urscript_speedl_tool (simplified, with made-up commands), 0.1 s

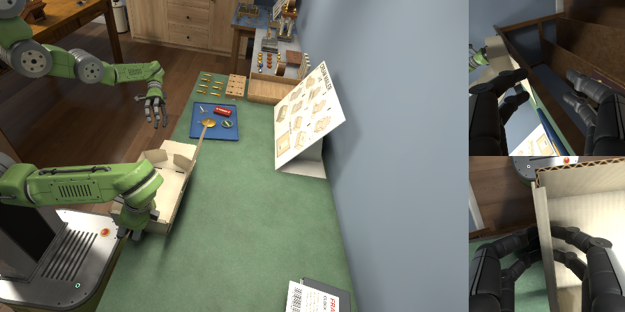R -193 660 357, -20 97 13, 24 -8 97, 12, tips 19 -16 142, 18 11 142, -18 12 141, -18 -12 142. L -245 677 846, 21 45 -87, 19 85 49, 49, tips 18 33 147, 18 -32 147, -18 -33 147, -18 33 147. Base. Camera 1495, 8 70 71, 99 -12 0

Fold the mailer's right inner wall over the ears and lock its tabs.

right: speedl(in_tool([0.000, 0.000, 0.000, 0.00, 0.00, 0.00]), a=5)
right: rq_move(178)
right: set_thumb([0.000, 0.000, 0.000])
right: set_index([0.000, 0.016, 0.005])
right: set_middle([0.000, 0.052, 0.008])
right: set_ring([0.000, -0.049, 0.007])
left: speedl(in_tool([0.000, 0.000, 0.000, 0.00, 0.00, 0.00]), a=5)
left: rq_move(155)
left: set_thumb([0.000, 0.000, 0.000])
left: set_index([0.000, 0.000, 0.000])
left: set_middle([0.000, 0.000, 0.000])
left: set_ring([0.000, 0.000, 0.000])
set_base([0.000, 0.000, 0.00])
